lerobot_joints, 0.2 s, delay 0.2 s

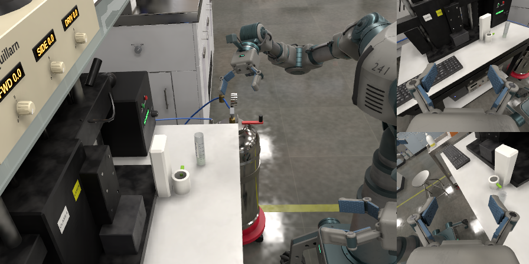R joints 44 44 -23 126 -87 65 1, 450 -79 245, 23 88 -41, 88 -37 -31, 96. L joints -37 32 81 141 112 -64 138, 290 423 268, 87 -40 -29, -47 -85 -23, 96. Torso joints 256. Base. Camera 449 912 805, 10 -81 -57, -99 -7 -7
{"right_j1.pos": 44.3, "right_j2.pos": 44.2, "right_j3.pos": -23.4, "right_j4.pos": 126.1, "right_j5.pos": -87.4, "right_j6.pos": 64.8, "right_j7.pos": 0.7, "right_grip.pos": 100, "left_j1.pos": -37.4, "left_j2.pos": 32.1, "left_j3.pos": 80.9, "left_j4.pos": 140.6, "left_j5.pos": 112.3, "left_j6.pos": -64.3, "left_j7.pos": 137.6, "left_grip.pos": 100, "t1.pos": 256.4, "forward.pos": 0.0, "left.pos": 0.0, "turn_left.pos": 0.0}

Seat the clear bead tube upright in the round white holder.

{"right_j1.pos": 52.7, "right_j2.pos": 42.3, "right_j3.pos": -33.2, "right_j4.pos": 126.8, "right_j5.pos": -105.4, "right_j6.pos": 71.9, "right_j7.pos": 21.1, "right_grip.pos": 100, "left_j1.pos": -37.4, "left_j2.pos": 32.1, "left_j3.pos": 80.9, "left_j4.pos": 140.6, "left_j5.pos": 112.3, "left_j6.pos": -64.3, "left_j7.pos": 137.6, "left_grip.pos": 100, "t1.pos": 256.3, "forward.pos": 0.0, "left.pos": 0.0, "turn_left.pos": 0.0}
